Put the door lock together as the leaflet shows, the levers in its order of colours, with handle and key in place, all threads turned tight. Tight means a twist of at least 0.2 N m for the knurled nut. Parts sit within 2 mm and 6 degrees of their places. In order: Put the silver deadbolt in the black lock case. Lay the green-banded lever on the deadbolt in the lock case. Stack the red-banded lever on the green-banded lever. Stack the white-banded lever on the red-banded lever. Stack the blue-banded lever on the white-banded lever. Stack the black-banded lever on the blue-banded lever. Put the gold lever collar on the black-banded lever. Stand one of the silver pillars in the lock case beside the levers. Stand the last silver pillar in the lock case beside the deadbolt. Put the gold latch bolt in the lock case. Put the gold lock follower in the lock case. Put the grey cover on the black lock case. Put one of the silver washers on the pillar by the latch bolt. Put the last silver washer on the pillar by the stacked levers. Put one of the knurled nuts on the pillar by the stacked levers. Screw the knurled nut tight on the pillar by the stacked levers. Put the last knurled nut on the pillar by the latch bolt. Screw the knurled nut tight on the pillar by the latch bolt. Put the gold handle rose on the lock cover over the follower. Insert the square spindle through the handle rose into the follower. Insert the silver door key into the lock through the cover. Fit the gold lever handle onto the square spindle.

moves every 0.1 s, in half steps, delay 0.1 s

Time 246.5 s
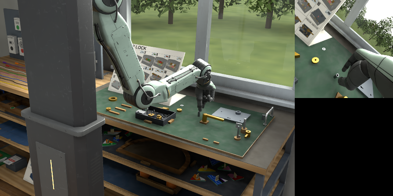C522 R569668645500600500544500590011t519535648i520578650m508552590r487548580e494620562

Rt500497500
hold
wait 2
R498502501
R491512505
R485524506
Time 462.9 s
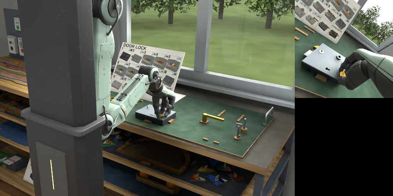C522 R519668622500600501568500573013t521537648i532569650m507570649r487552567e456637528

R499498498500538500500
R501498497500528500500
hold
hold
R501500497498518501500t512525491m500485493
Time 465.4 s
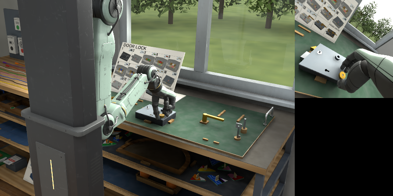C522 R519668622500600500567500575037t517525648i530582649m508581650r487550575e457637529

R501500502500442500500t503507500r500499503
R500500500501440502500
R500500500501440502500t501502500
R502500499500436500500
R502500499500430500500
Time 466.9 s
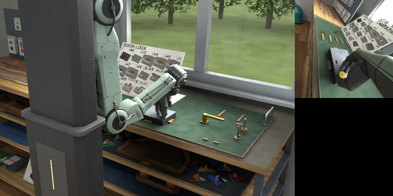C522 R519668623500600501477499597030t520532649i530580650m508581650r487549579e468637542

Rt500499500i500495500m500495500
Ri500495500m500495500
Ri500495500m500495500
Ri500494500m500495500
Ri500499500m500495500
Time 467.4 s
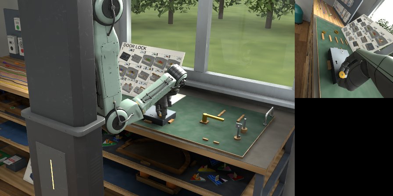C522 R519668623500600501477499597022t519532649i531572650m508572650r487549579e468637542

Rm500495500
Rt500503500i500497499m500499500
Rt501512498i499492498m499496498r500500499
Rt501518496i498489497m499493496r500500496
Rt502519494i498489496m499492495
Rt502520494i498487496m500491496r500500496
R502500499500508500500r500500497
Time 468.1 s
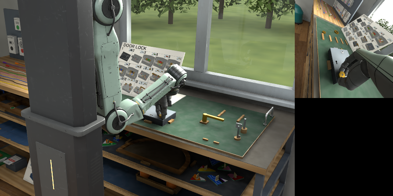C522 R519668623500600500477500597015t519535649i531570650m508568649r487549576e468637542

R504498495500522500500r500500497
R503498494500532500500t501520494i497487495r500501497
R503500496500536500500t502522493i496485494m499489495r500501497
R503500496499538498500t504524493i496483494m498487494r500501497
R503498496499538498500t506525492r500501497
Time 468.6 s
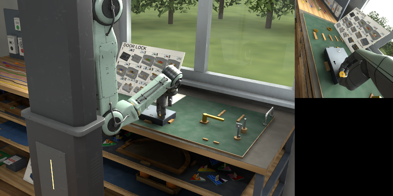C522 R519668622499600501498499600014t517536648i532569651m509569650r487549572e464637539

R503500496500538500500t508525492m499486493r500501497
R503500496500538500500i495484494r500501498
R503498496499538498500
R502500495499538498500t512524492r500501499
R502500495499530498500
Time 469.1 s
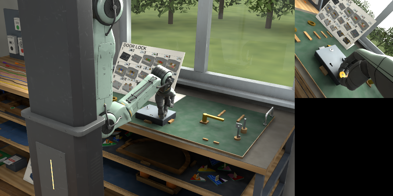C522 R519668622499600501532500595013t513537648i533568651m509570650r487551568e458637533

Rt515525492i495484493m497483492
R498498496500504500500
Rt515524492i494482492m499489495
hold
R497498499500510500500t516524492i494480492m500492496
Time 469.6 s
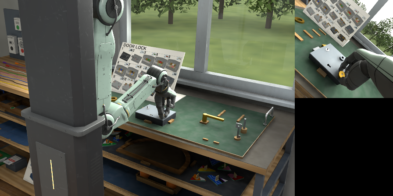C522 R520668622500600501544499590010t514538647i533569651m507565648r487552567e457637531

R495498498500524500500
R493498499500534500500
R493498499498538501500
R495498498498538501500t519525492i496480492
R495498498500538500500
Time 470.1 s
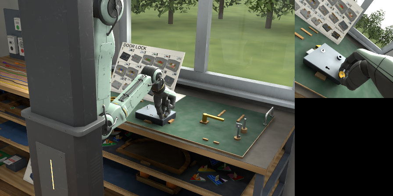C522 R520668622500600501562499579010t512538647i531570651m507566649r487552567e456637529

R493498499500540500500
R494498501500540500500
R495498503500530500500t521523492i494479491
R495498503498516501500
hold
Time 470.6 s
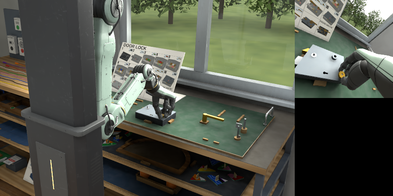C522 R520668622500600501582499557009t511539647i533569651m507566649r487552567e458637528

hold
R496498505t515518495i496484494m500492497
R497498506t506506499i498495498m500497499
R497498506t501500500i500501500m500501500
Rt501499500
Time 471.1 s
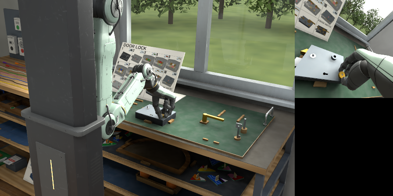C522 R520668622500600500584500554009t509539647i533569651m507567649r487552567e458637529

Ri500502500m500501500
Rt503499500m500501500
Rt503498500i500503500m500503500
R497498504t507494501i500509500m500509500r500499504
R499492503t510490501i499512499m501514499r500498506
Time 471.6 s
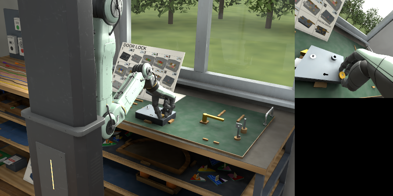C522 R520668622500600500585500553015t508536647i533571651m507569650r487552567e459637530

R499484503t512490501i499509499m501512500r500499507
R500476500t506497501i499504500m501505501r500499507
R500472500t502502501i499500500r500499506
R500482500t499505500r500499505
Rm500499500r500499503
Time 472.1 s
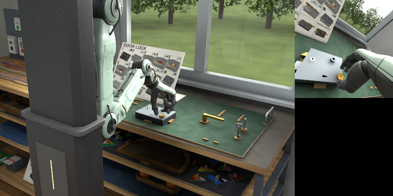C522 R519663623500600500585500553037t520527649i531583650m508583650r487549577e459637531

hold
Rt500501500
R495500503500498500500t500497500i500503500m500503499
R477496512500486500500
R462492522500474500500m500503500
R458492527500468500500
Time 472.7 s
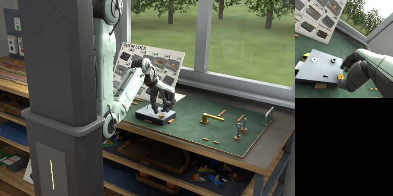C522 R517662624500600500582500557037t519528648i531584650m508584649r487548580e460637531

R459494526500464500500
R462496522500462500500
R465496520501462502500
R465498520501462502500
R467498519501462502500
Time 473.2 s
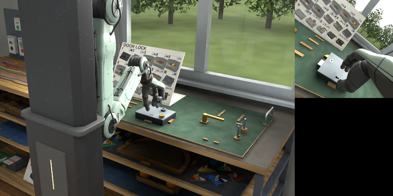C522 R507661630501600500562500579039t519527648i531585650m508585650r487548580e460637531

R465500520501462502500
R467500519500464500500
R467500519500464500500
R467500519501462502500
R469498518501462502500
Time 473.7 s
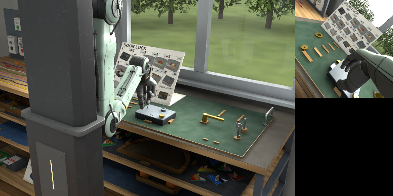C522 R497660636501600500526500596039t519527648i531585650m508585650r487548580e461637534

R469500518501464502500
R469502518501464502500
R470500520501464502500
R469500518498462501500
R469502518500462500500
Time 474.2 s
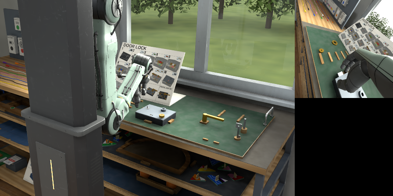C522 R489660641500600501494499600039t519527648i531585650m508585650r487548580e464637539

R471502518501464502500
R471502518501464502500
R471502518498464501500
R469502518500462500500
R469502518501462502500
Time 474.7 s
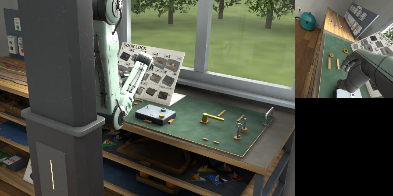C522 R480661646500600500459500591039t519527648i531585650m508585650r487548580e467637548

R471504518499464503500
R471504518500464500500
R469504518500464500500
R471504518500462500500
R471504518501462502500
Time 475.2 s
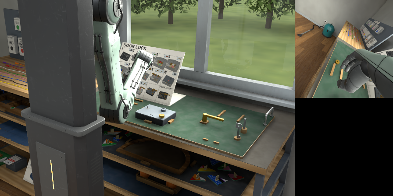C522 R471662651500600500427500569039t519527648i531585650m508585650r487548580e470635558

R471504518499464503500
R471506518498464501500
R469506518500464500500
R469508518500462500500
R471510518500462500500
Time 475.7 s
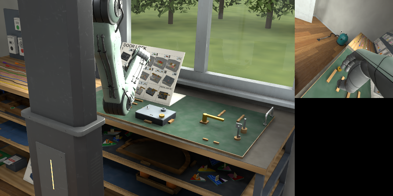C522 R463664656500600500408500538039t519527648i531585650m508585650r487548580e472632570

R471510518501464502500
R471514518501464502500
R473518517500464500500
R476522515500470500500
R481524510500480500500
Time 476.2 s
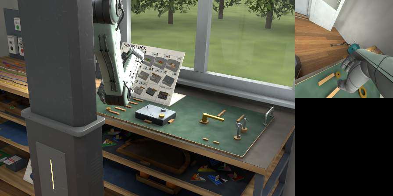C522 R455667661500600500400500503039t519527648i531585650m508585650r487548580e471627583

R489516506500490500500
hold
hold
hold
R502512490
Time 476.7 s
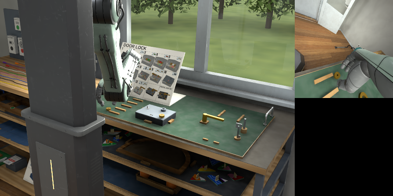C522 R452671663500600500400500493039t519527648i531585650m508585650r487548580e470625586

R502524483
R502528487
R502524495
R500514500
R500506500
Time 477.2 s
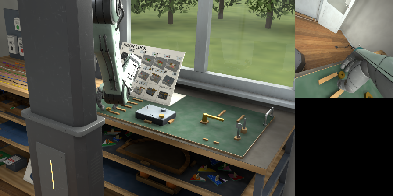C522 R452676660500600500400500494039t519527648i531585650m508585650r487548580e470626583

R500502500
hold
Rt500501500i500499500m500498500
Rt500505500i500495500m500495500
hold
Ri500495500m500495500
Rt500504500i500495500m500495500
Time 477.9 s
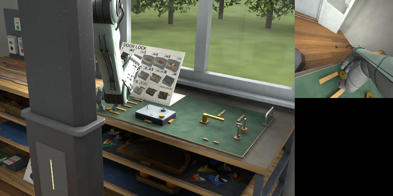C522 R452676660500600500400500494035t520529648i531582650m508582650r487548580e470626583

Rt500504500i500495500m500495500
Rt500504500i500495500m500495500
Rt500505500i500495500m500495500
Rt500505500i500495500m500495500
Rt500506500i500495500m500495500
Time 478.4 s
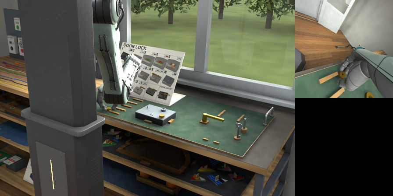C522 R452676660500600500400500494024t520532649i531575650m508575650r487548580e470626583

Rt500506500i500494500m500495500
Rt500505499i500498499m500498499
Rt501512497i499496498m500496498r500500498
Rt501520494i498493497m500493496r500500496
Rt502521493i498491497m500492496
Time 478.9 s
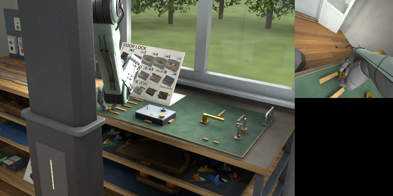C522 R452676660500600500400500494018t520534650i531570650m508570650r487548580e470626583

R497498499t502521494i498490497m499491496r500500496
R497492499i498489497r500500497
R500486500r500500497
R501482502m500490496r500501497
R500478500
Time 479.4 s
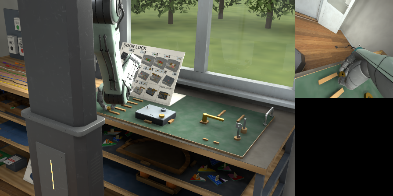C522 R452675660500600500400500494015t520537649i531571651m507570650r487548574e470626583

R500478500i498489496r500501497
R500486500
Rr500501497
hold
hold
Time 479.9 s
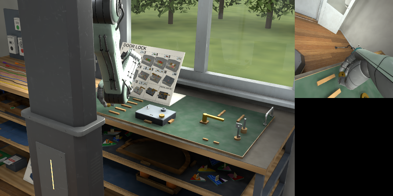C522 R452671661500600500400500494015t520536649i531570650m508570650r487550570e470626584

Rr500501499
Re500494500
R500502500e499486498
Re499480498
Re500474496
Re500468496
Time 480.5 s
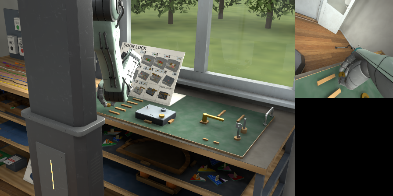C522 R452671661500600500400500494015t520536649i531570650m508570650r487551568e470623584

Re501464497
Re499464498
Re499462498
Re499460498
Re500462500
